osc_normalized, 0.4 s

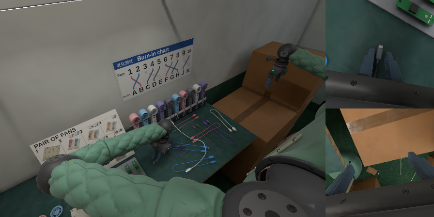R 462 -700 245, 0 0 -100, 0 -100 0, 110. L 580 154 22, -12 46 -88, 97 25 0, 22. Base. Camera 122 372 842, 64 -40 -66, -57 -82 -5

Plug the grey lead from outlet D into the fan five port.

[0.000, 0.000, 0.000, 0.000, 0.000, 0.000, -1.00, 0.002, 0.000, -0.020, 0.010, -0.007, 0.001, 1.00, 0.000, 0.000, 0.000]
